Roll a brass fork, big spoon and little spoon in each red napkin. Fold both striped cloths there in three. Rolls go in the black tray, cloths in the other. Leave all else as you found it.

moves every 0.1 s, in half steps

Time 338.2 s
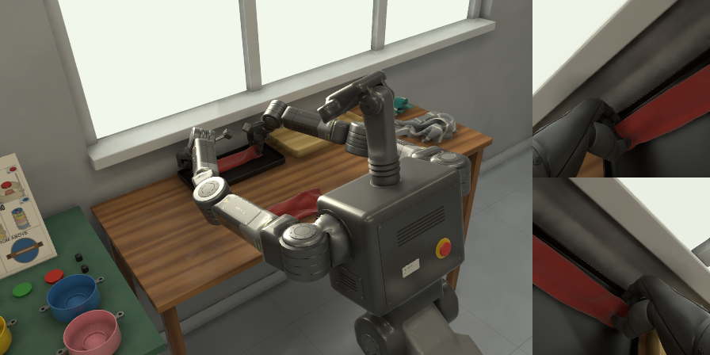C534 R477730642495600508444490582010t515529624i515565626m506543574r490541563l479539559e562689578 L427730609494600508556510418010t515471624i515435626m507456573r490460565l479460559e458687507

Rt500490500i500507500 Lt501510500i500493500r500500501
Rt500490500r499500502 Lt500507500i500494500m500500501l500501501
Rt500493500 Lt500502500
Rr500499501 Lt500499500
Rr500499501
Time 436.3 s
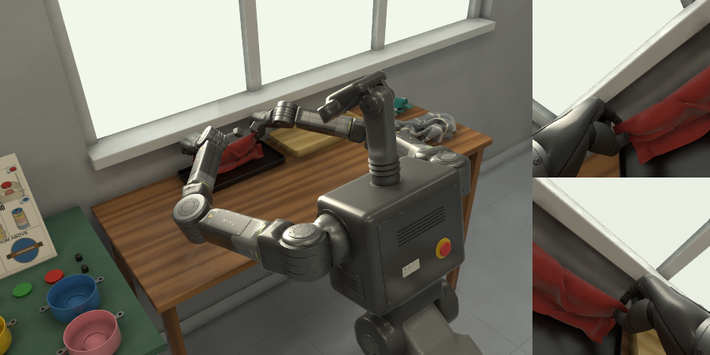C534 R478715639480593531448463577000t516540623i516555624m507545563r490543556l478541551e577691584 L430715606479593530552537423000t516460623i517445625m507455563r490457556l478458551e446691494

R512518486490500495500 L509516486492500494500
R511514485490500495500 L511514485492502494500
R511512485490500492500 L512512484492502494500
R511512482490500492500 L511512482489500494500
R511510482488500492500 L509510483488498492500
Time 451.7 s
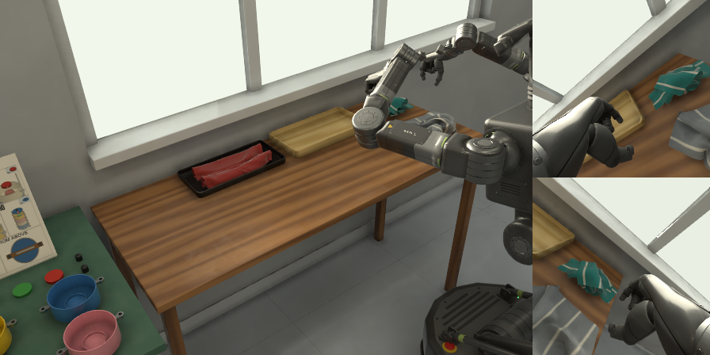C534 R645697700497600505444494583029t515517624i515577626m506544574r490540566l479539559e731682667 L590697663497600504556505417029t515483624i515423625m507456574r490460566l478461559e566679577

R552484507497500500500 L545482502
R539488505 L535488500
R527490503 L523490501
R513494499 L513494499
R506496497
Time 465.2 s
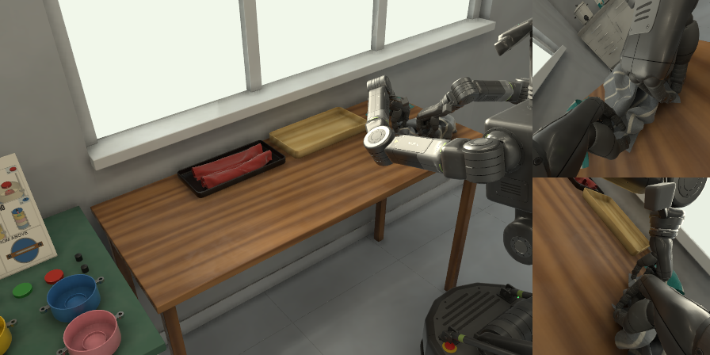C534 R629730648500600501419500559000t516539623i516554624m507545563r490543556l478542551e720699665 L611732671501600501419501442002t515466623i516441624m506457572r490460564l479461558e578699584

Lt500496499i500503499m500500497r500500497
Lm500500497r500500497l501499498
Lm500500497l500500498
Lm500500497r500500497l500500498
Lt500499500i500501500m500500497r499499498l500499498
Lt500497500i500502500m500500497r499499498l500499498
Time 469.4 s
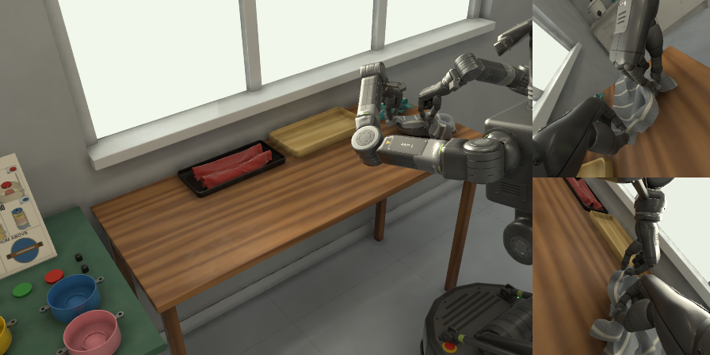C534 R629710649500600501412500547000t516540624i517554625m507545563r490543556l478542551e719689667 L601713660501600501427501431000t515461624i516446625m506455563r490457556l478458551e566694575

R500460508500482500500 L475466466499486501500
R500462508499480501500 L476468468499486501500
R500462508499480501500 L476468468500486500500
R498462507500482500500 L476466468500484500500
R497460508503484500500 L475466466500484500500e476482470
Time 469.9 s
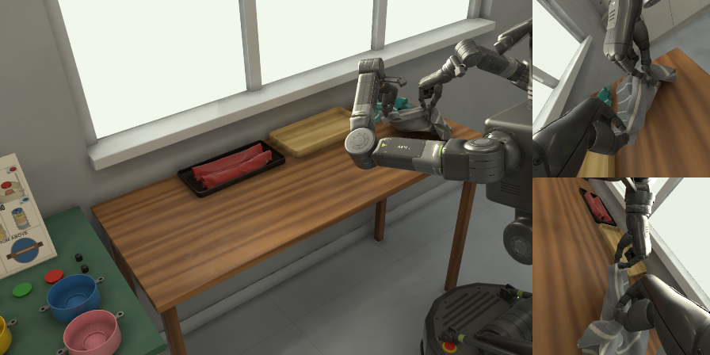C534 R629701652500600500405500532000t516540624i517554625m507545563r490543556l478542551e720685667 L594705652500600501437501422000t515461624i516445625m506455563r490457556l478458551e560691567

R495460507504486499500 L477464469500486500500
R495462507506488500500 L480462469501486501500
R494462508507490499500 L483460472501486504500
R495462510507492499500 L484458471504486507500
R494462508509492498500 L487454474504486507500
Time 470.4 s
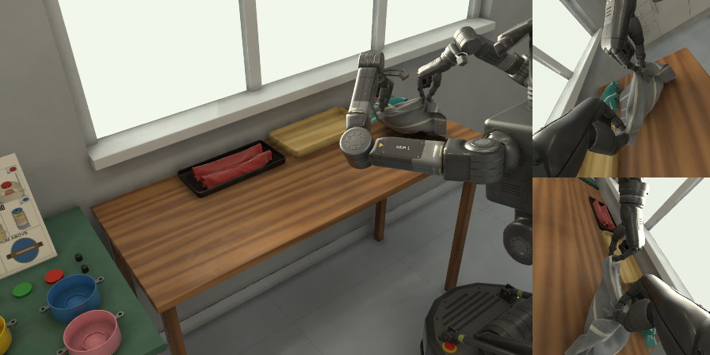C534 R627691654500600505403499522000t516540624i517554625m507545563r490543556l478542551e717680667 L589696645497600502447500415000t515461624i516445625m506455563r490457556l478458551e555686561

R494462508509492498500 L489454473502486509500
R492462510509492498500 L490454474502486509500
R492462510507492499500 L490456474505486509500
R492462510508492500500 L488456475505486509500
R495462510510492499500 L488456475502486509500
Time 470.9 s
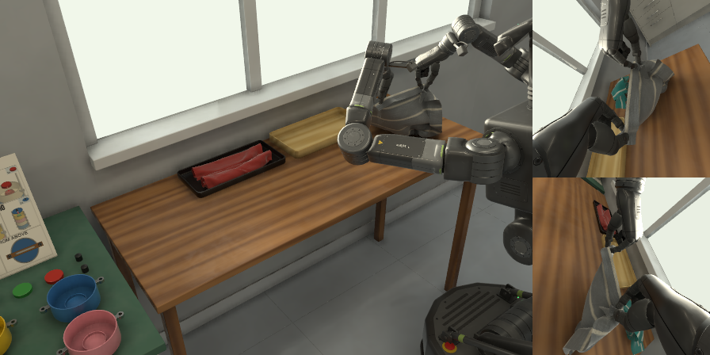C534 R625682657501599512401499515000t515540624i517555625m507545563r490543556l478542551e713674667 L586685639490599505458500409000t515460624i516445625m506455563r490457556l478458551e553680557

R497464511509492498500 L488454475502486509500i502510496
R497464511509492498500i501489496 L488456475502488509500t501491497
R497468511507494499500 L487458477504488507500
R498472510507496499500 L487466480503490506500
R500478508506498497500 L490472482503492506500
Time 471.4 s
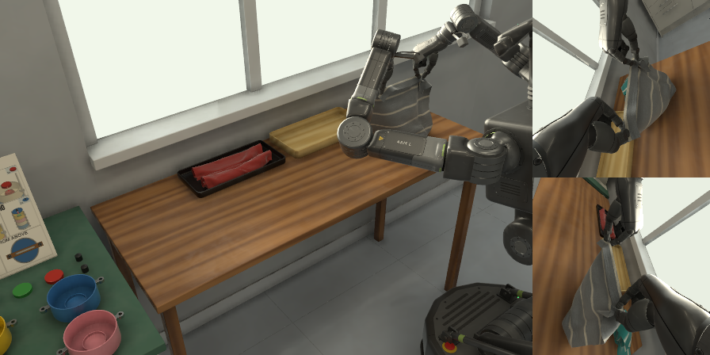C534 R623674659500598518400499508000t513541624i516556625m507545563r490543556l478542551e710669666 L583675634484598506468501405000t519455622i516441626m506455563r490457556l478458551e552674555

R503486506504498499500 L494482487501494504500
R505494506 L495490491
hold
L496500496499500501500
hold
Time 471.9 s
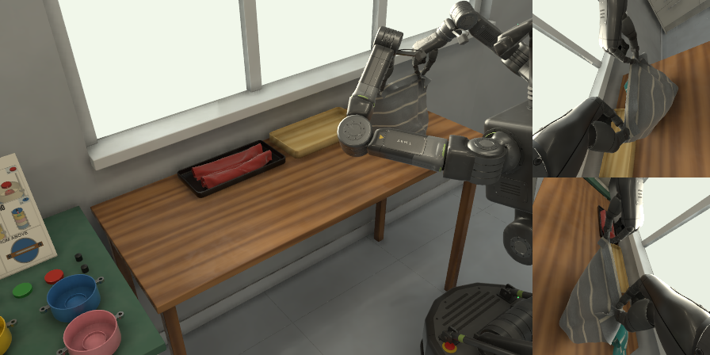C534 R623672660500598519400499506000t513541624i516556625m507545563r490543556l478542551e709668666 L583673633482598507470501405000t520454622i516441626m506455563r490457556l478458551e552672554

hold
hold
hold
hold
hold
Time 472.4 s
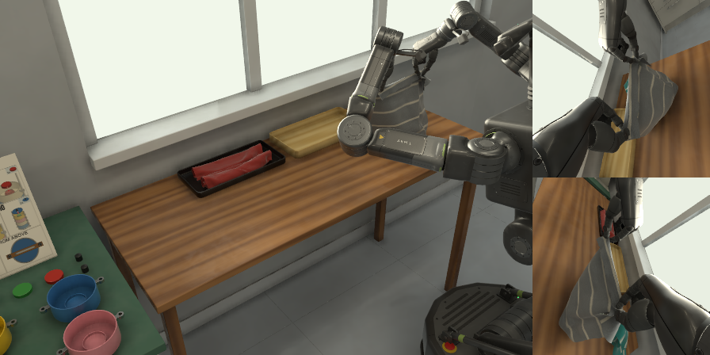C534 R623672660500598519400499506000t513541624i516556625m507545563r490543556l478542551e709668666 L583673632481598506470501405000t520454622i516441626m506455563r490457556l478458551e552672554

hold
hold
hold
hold
hold
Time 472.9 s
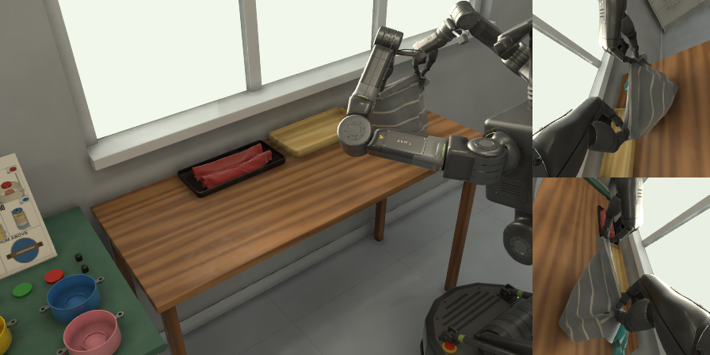C534 R623672660500598519400499506000t513541624i516556625m507545563r490543556l478542551e709668666 L583673632481598506470501405000t520454622i516441626m506455563r490457556l478458551e552672554

hold
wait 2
R501494501 L499492499
R499486501 L500484500
R494476497 L500474500
R492470494501502499500 L496468498
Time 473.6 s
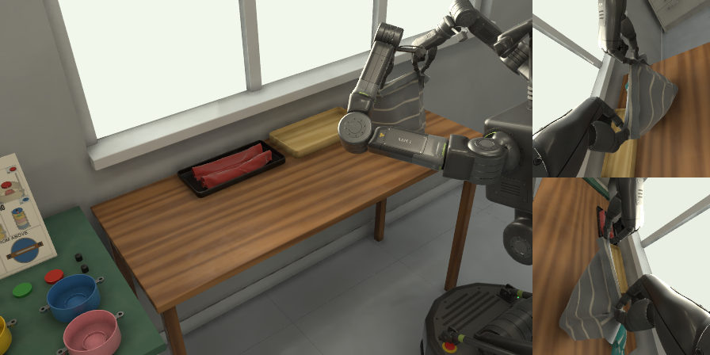C534 R622669659501598520400499506000t513541624i516556625m507545563r490543556l478542551e707667666 L582670633481598506470500405000t520454622i516441626m506455563r490457556l478458551e552671555

R486464491504502499500e482470492 L490462495501500504500
R483462491506502500500 L486458491
R481460488506502500500 L484456488503500506500
R482460489506502500500 L484458488503502506500e502474493
R481458488507502499500 L482458489e502474493
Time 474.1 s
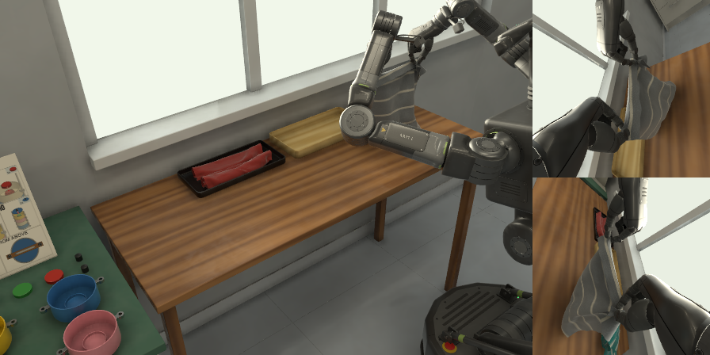C534 R617661657501597523400500508000t514541624i516556625m507545563r490543556l478542551e702659663 L579661631478597508470501405000t520455622i516442626m506455563r490457556l478458551e553665555

R482458489 L482460489500500506500
R484460488504500499500 L481460488500500506500
R482460489506500500500 L484458488503500506500
R484458488507500499500 L484458488503500506500
R484460488507500499500 L484458488503500506500
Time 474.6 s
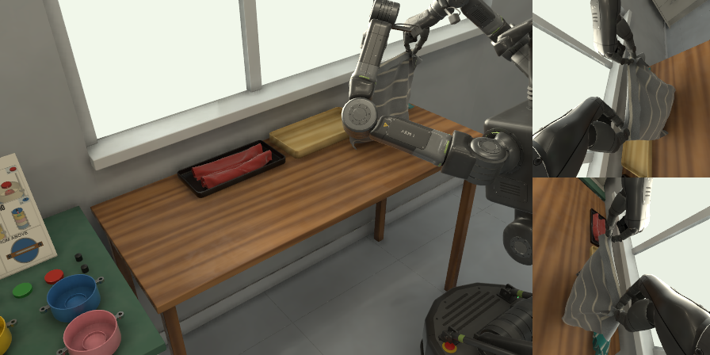C534 R612651655502596528400500508000t514541624i516556625m507545563r490543556l478542551e695651659 L574651628474596509470500405000t520455622i516442626m506455563r490457556l478458551e554659554

R484460488506500500500 L484458488501500504500
R482460489506502500500 L484458488501500504500
R482458489506502500500 L482458489501500507500
R482460489506500500500e487460474 L482460489
R485462489506500500500e494454473 L485462489501500504500
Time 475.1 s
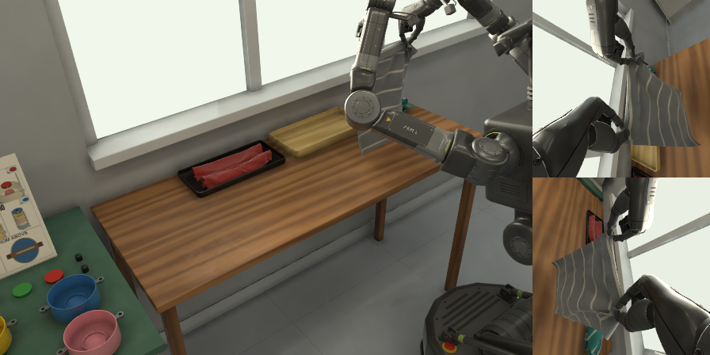C534 R607641652503595532400500508000t514541624i516556625m507545563r490543556l478542551e689642653 L569641626470595510470500405000t520455622i516442626m506455563r490457556l478458551e556653553

R488464492 L488466489501500504500e506474489
R492472494503500500500 L492472491501500504500e504474483
R493482495503500500500 L492480494501500504500e502478485
R497488497 L497488497
hold
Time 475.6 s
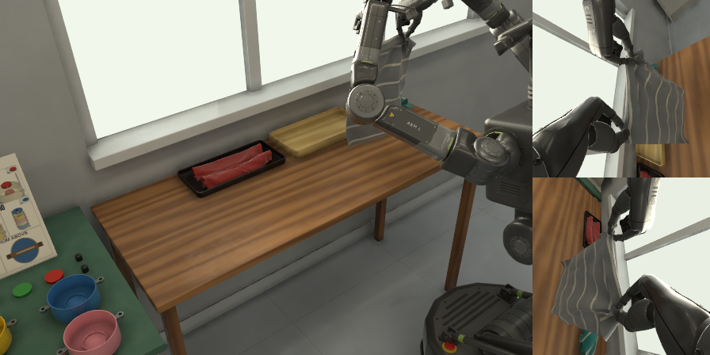C534 R604635651503594535400500508000t514541624i516556625m507545563r490543556l478542551e687636648 L566635624467594511470500405000t520455622i516442626m506455563r490457556l478458551e557647550

hold
hold
hold
hold
hold
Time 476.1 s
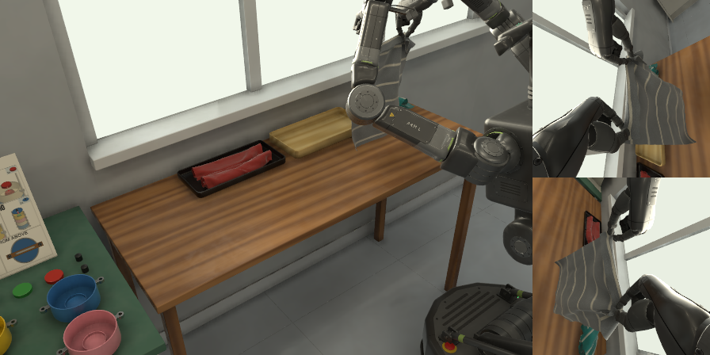C534 R604636651503594535400500508000t514541624i516556625m507545563r490543556l478542551e687636648 L566635624467594510470500405000t520455622i516442626m506455563r490457556l478458551e557647550

hold
hold
hold
hold
hold
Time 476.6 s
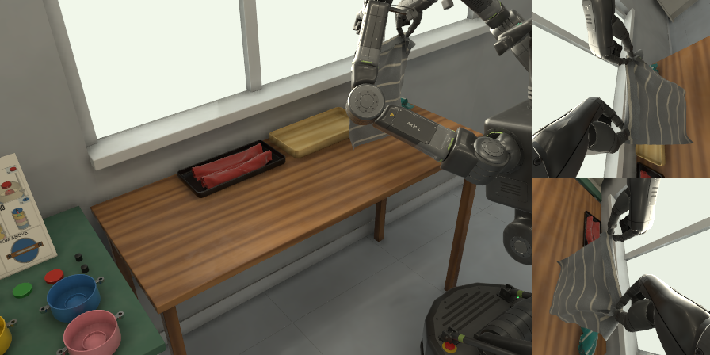C534 R604636651503594535400500508000t514541624i516556625m507545563r490543556l478542551e687636648 L566635624467594511470500405000t520455622i516442626m506455563r490457556l478458551e557647550

hold
hold
hold
hold
hold
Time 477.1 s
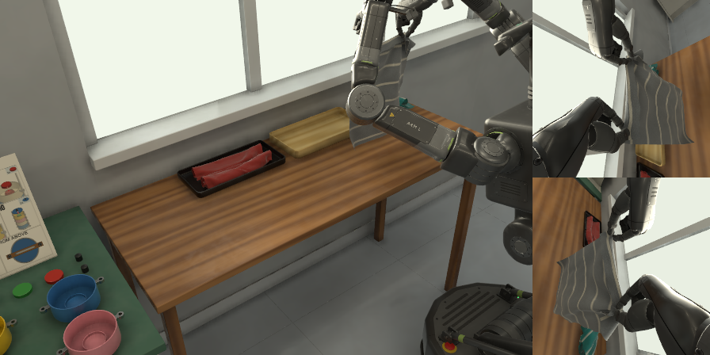C534 R604636651503594535400500508000t514541624i516556625m507545563r490543556l478542551e687636648 L566635624467594511470500405000t520455622i516442626m506455563r490457556l478458551e557647550

hold
hold
hold
hold
hold
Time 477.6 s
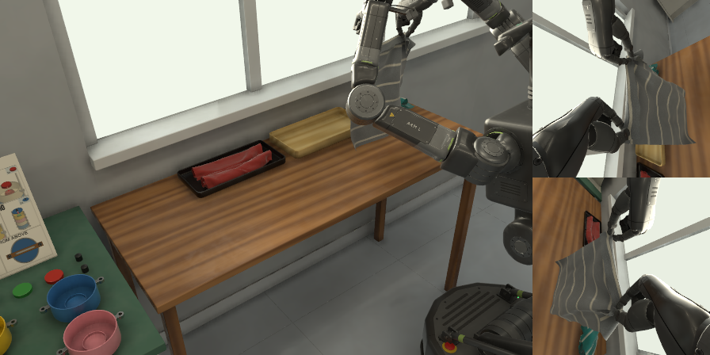C534 R604636651503594535400500508000t514541624i516556625m507545563r490543556l478542551e687636648 L566635624467594511470500405000t520455622i516442626m506455563r490457556l478458551e557647550

hold
hold
hold
hold
hold
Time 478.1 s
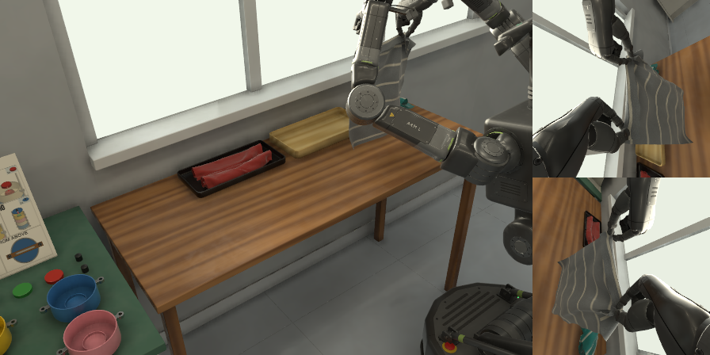C534 R604636651503594535400500508000t514541624i516556625m507545563r490543556l478542551e687636648 L566635624467594511470500405000t520455622i516442626m506455563r490457556l478458551e557647550

hold
hold
hold
hold
hold
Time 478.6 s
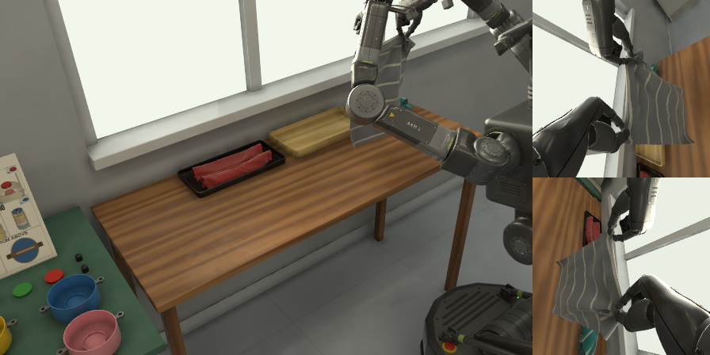C534 R604636651503594535400500508000t514541624i516556625m507545563r490543556l478542551e687636648 L566635624467594511470500405000t520455622i516442626m506455563r490457556l478458551e557647550

hold
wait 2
R507498493 L506498492
R512498486 L511498485
R517500477499500501500 L514498477499500499500
R520500468 L517498468
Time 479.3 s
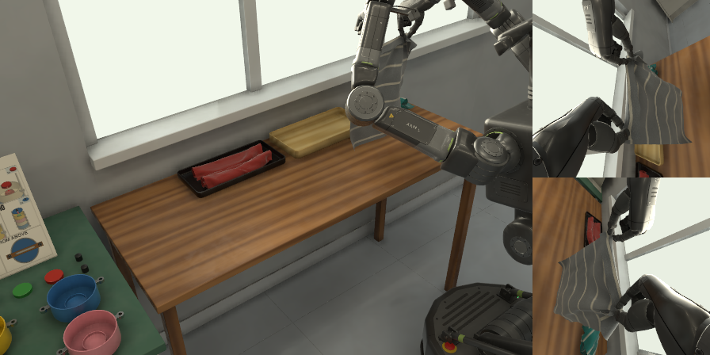C534 R605636648502594534400500508000t514541624i516556625m507545563r490543556l478542551e688636649 L567635622467594510470500405000t520455622i516442626m506455563r490457556l478458551e556648549

R523500463e517492501 L520500463e489500470
R523500460497500500500e523482498 L523502460500500497500e489494458
R523500457e520484498 L523502457
R525500456e513490499 L525500456
R525502459e508496500 L525502459499500499500e493498469
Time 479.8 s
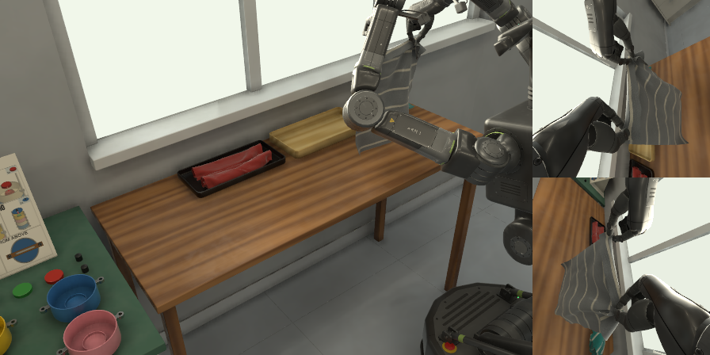C534 R610636638502594533400499508000t514541624i516556625m507545563r490543556l478542551e692633649 L572636612469594510470500405000t520455622i516442626m506455563r490457556l478458551e554647541

R525502459497500500500e507496499 L523500460e494492460
R523500457 L525500459499500499500e495494462
R523500457497500500500 L523500457500500497500
R523500457497500500500 L523500457
R523502460 L525502459
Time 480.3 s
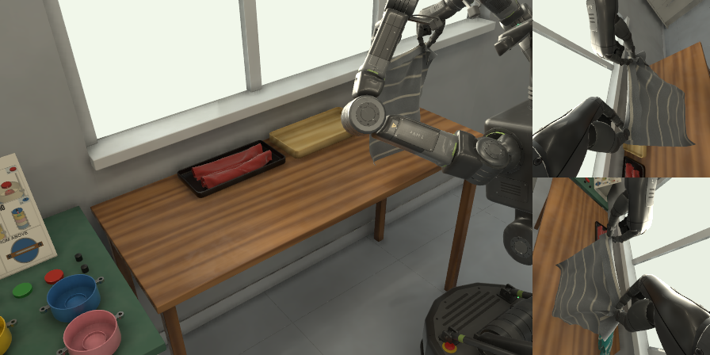C534 R615637628502595531400500508000t514541624i516555625m507545563r490543556l478542551e694632648 L577637602470595510470501405000t520455622i516442626m506455563r490457556l478458551e552647532

R525502459497500500500 L525502459499500499500
R525502459 L523502460497500497500e497500470
R525504459497500500500 L525504459e499494457
R523508460496500501500 L523508460500500497500e499498460
R520516466 L520516468499500496500e496508469
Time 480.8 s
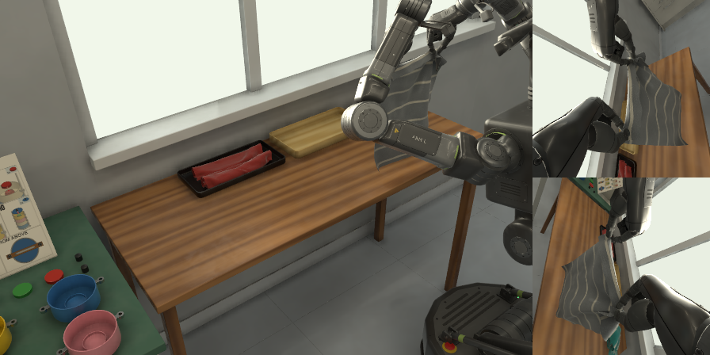C534 R620638619502595530400500508000t514541624i516555625m507545563r490543556l478542551e695631648 L582638593472595509470500405000t520455622i516442626m506455563r490457556l478458551e552646524

R517522477496500501500 L515522478497500494500e494514478
R512522486 L512522486e494516487
R510516491497500500500 L510516491e495512488
R507510493497500500500 L507508493499500499500e496510496
Le500500497
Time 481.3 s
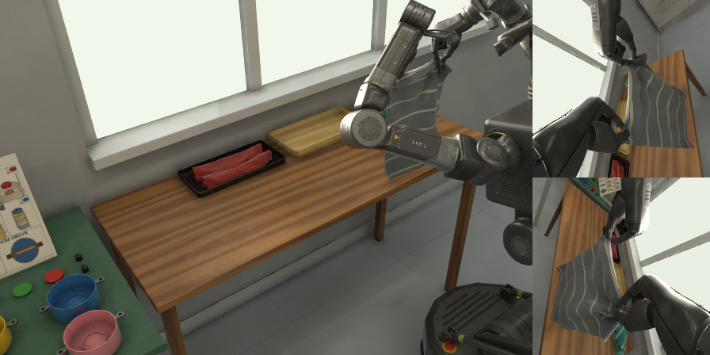C534 R623644614501596527400499508000t514541624i516555625m507545563r490543556l478542551e696632649 L585644588474596509470501405000t520455622i516442626m506455563r490457556l478458551e551649521

hold
hold
hold
hold
hold
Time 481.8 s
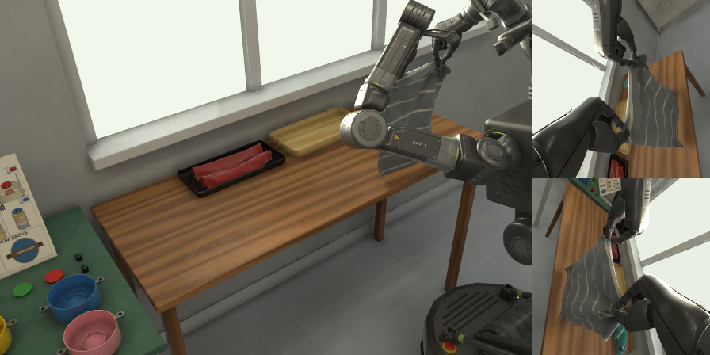C534 R623644614501596526400499508000t514541624i516555625m507545563r490543556l478542551e696633650 L585644588475596508470500405000t520455622i516442626m506455563r490457556l478458551e551649520

R506498500 L506496500
R507498502 L507496502
hold
hold
hold
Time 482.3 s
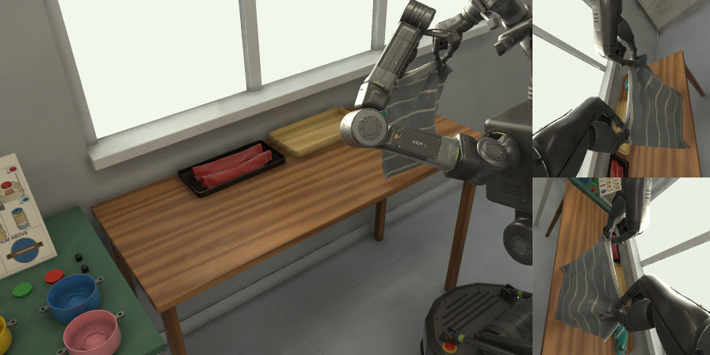C534 R624644614501596526400499508000t514541624i516555625m507545563r490543556l478542551e696633650 L586643588475596508470500405000t520455622i516442626m506455563r490457556l478458551e551649521

hold
R501504501 L500506503
R497514506500498500500 L497514506501500499500
R491524511497498500500 L491524511
R488528516 L487530515500500497500
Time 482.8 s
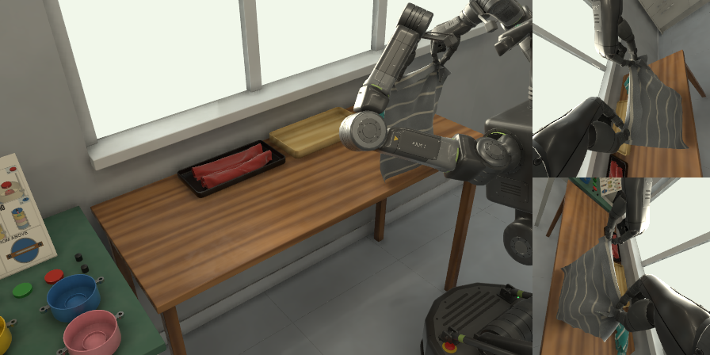C534 R623646615501596526400499507000t514541624i516555625m507545563r490543556l478542551e696635651 L585646589475597509470501405000t520455622i516442626m506455563r490457556l478458551e550651520

R485532525496500501500 L485532522499500496500
R483532529493500501500 L483532529499500493500
R481534533493500501500 L480532532497500494500
R481532533493500501500 L479532533497500494500
R481532533 L480532532499500496500
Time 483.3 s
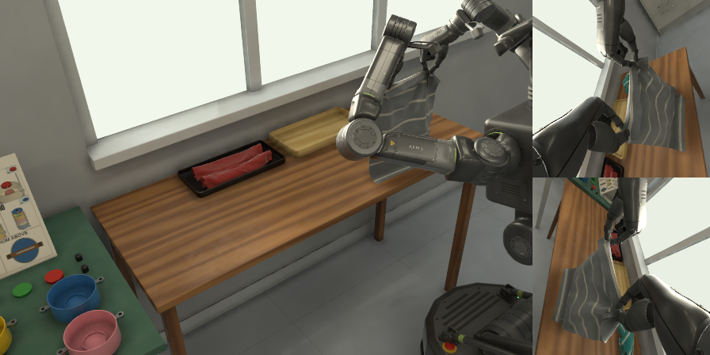C534 R617655622501598521400500507000t514541624i516555625m507545563r490543556l478542551e695643656 L579655596480598507470501405000t520455622i516442626m506455563r490457556l478458551e548657521

R481532533496500501500 L480532532500500497500
R481534533 L480534532500500497500
R483534532 L480534532
R481534533499500501500 L481534533
R480534532e501526510 L481532530499500499500
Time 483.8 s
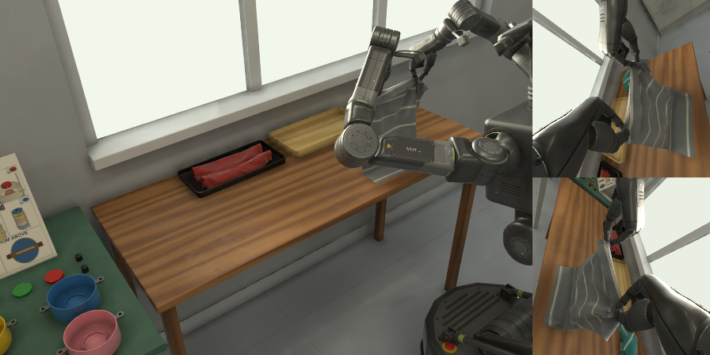C534 R612663629501598519400499507000t514541624i516555625m507545563r490543556l478542551e695650659 L574663604483598507470501405000t520455622i516442626m506455563r490457556l478458551e547662522

R481534533497500500500e502522509 L481532533
R483532532497500500500 L480532532500500497500
R483532532 L480534532
R480534532499500501500 L481532530500500497500e498512507
R481534530499500501500 L483532532
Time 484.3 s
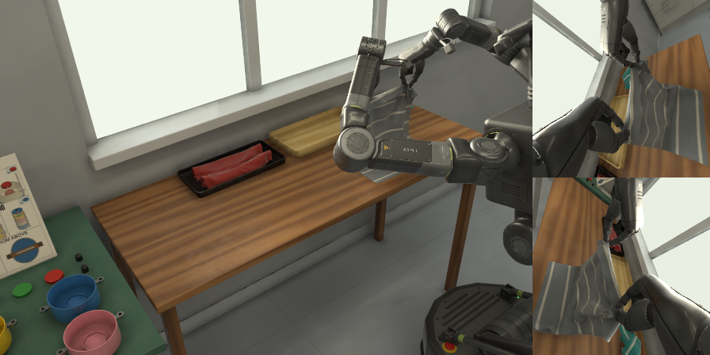C534 R606673638501599516400500507000t514541624i516555625m507545563r490543556l478542551e695656661 L568673613485599506470501405000t520455622i516442626m506455563r490457556l478458551e546666525

R481534533499500501500 L481532533499500499500
R481534533497500500500 L480534532
R481534533497500500500 L480534532500500497500
R481532530 L480534532
R481532530499500501500 L481532530
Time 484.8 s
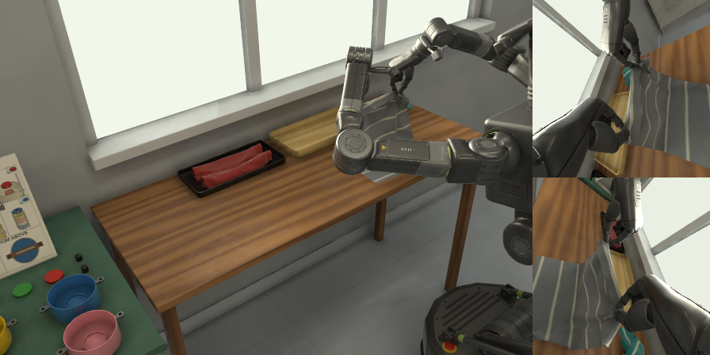C534 R601681646501599514400500507000t514541624i516555625m507545563r490543556l478542551e694663662 L563681620487599505470501405000t520455622i516442626m506455563r490457556l478458551e546669529

R481532530497500503500 L481532530499500499500
R481534533 L480532532
R481534533499500501500 L481534533500500497500
R481534533497500500500 L481532533
R481534530 L480534532500500497500
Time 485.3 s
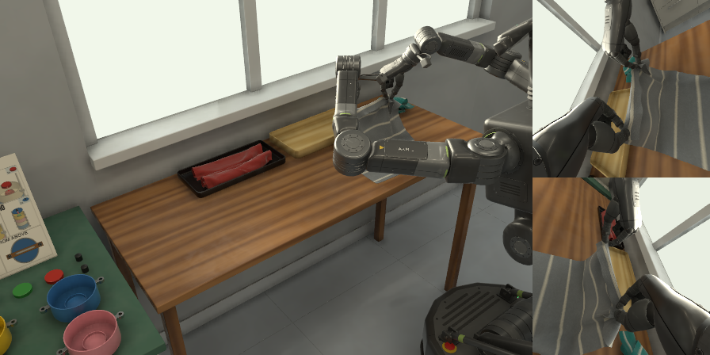C534 R595691655500599512400500507000t514541624i516555625m507545563r490543556l478542551e692669662 L557691629489599505470501405000t520455622i516442626m506455563r490457556l478458551e546673534

R481534530499500501500 L480532532
R481532530499500501500 L480532532499500499500e504508526
R481532533 L480532532
R481532533499500501500 L481532530
R480534532497500500500 L481534530500500497500
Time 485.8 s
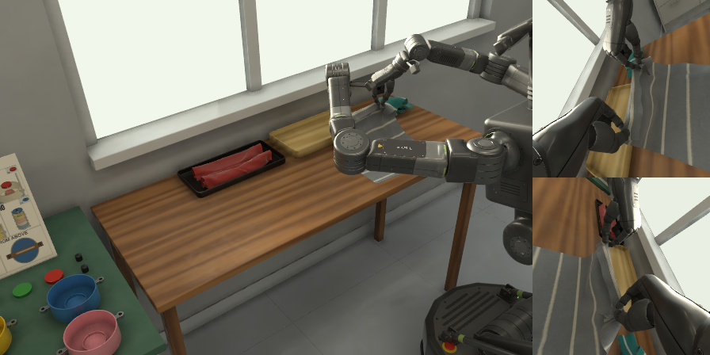C534 R590699662500599510400500507000t514541624i516555625m507545563r490543556l478542551e689674661 L552699636491600504470501405000t520455622i516442626m506455563r490457556l478458551e547676540

R481534530 L480532532
R481534530499500501500e483512493 L480532532
R483534532497500503500 L480532532500500500500
R481532533 L481532530499500499500
R481532533 L481532533500500497500
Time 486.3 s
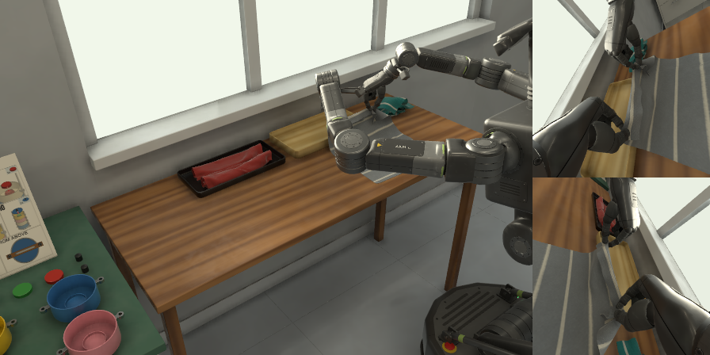C534 R584709671500600507400500507000t514541624i516555625m507545563r490543556l478542551e684678660 L546709645493600503470501405000t520455622i516442626m506455563r490457556l478458551e549680547

R480532532499500501500 L480534532
R483530529 L482530527
R485526525497500500500 L486526526499500499500
R491518519 L489518521
R494514514 L494514514
